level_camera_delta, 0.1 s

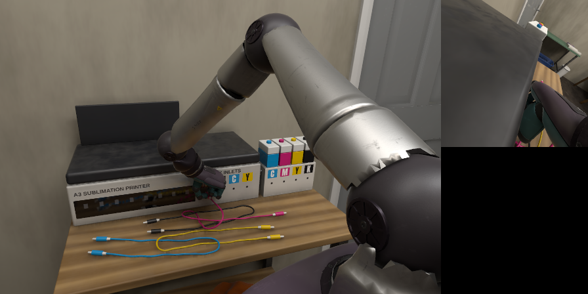R -27 457 776, -6 99 16, 93 0 37, 0, tips 16 36 105, 19 56 107, 6 45 63, -10 43 56, -22 42 51. Base. Camera 1296, 1 35 94, 100 -2 0

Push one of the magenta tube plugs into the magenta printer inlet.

R495498511500504500500t504514492i503485490m500500501r499500500l500500500 B500500500
